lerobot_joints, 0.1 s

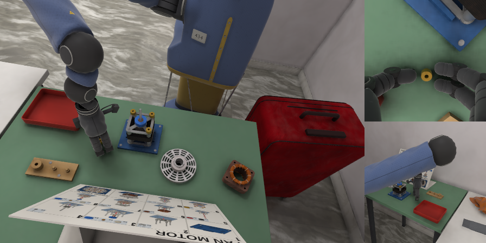R joints 127 41 -127 117 -68 19 113, 686 -245 2, 0 1 -100, 67 74 0, 28, tips 0 -26 158, 15 24 160, -15 26 160. Torso joints 443. Base. Camera 1002 61 688, -60 -7 -80, -29 95 13
{"j1.pos": 126.6, "j2.pos": 40.7, "j3.pos": -126.6, "j4.pos": 116.6, "j5.pos": -67.8, "j6.pos": 19.3, "j7.pos": 113.3, "grip.pos": 19, "thumb_x.pos": 0.0, "thumb_y.pos": -25.8, "thumb_z.pos": 158.3, "index_x.pos": 15.2, "index_y.pos": 24.0, "index_z.pos": 160.1, "middle_x.pos": -15.2, "middle_y.pos": 26.4, "middle_z.pos": 159.8, "t1.pos": 443.4, "forward.pos": 0.0, "left.pos": 0.0, "turn_left.pos": 0.0}

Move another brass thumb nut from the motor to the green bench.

{"j1.pos": 127.6, "j2.pos": 40.8, "j3.pos": -125.9, "j4.pos": 116.7, "j5.pos": -68.7, "j6.pos": 20.5, "j7.pos": 113.3, "grip.pos": 18, "thumb_x.pos": 0.0, "thumb_y.pos": -26.5, "thumb_z.pos": 158.1, "index_x.pos": 15.2, "index_y.pos": 23.8, "index_z.pos": 160.1, "middle_x.pos": -15.2, "middle_y.pos": 24.5, "middle_z.pos": 159.8, "t1.pos": 443.4, "forward.pos": 0.0, "left.pos": 0.0, "turn_left.pos": 0.0}
